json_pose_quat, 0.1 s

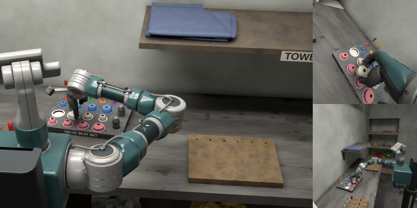R 573 24 77, 3 1 -100, 94 35 3, 34, tips 15 22 124, 24 71 125, 6 71 125, -10 43 56, -22 42 51. Base. Camera -797 -336 1058, 83 3 -56, 5 -100 2
{"arm": {"position": [0.573, 0.024, 0.077], "rotation": [0.008, 0.569, 0.822, 0.012], "gripper": 0.034, "thumb": [0.015, 0.022, 0.124], "index": [0.024, 0.071, 0.125], "middle": [0.006, 0.071, 0.125], "ring": [-0.010, 0.043, 0.056], "little": [-0.022, 0.042, 0.051]}, "base": [0.000, 0.000, 0.000]}

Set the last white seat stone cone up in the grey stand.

{"arm": {"position": [0.597, 0.075, 0.075], "rotation": [0.011, 0.543, 0.839, 0.016], "gripper": 0.019, "thumb": [0.016, 0.037, 0.121], "index": [0.023, 0.063, 0.124], "middle": [0.006, 0.064, 0.123], "ring": [-0.011, 0.042, 0.056]}}
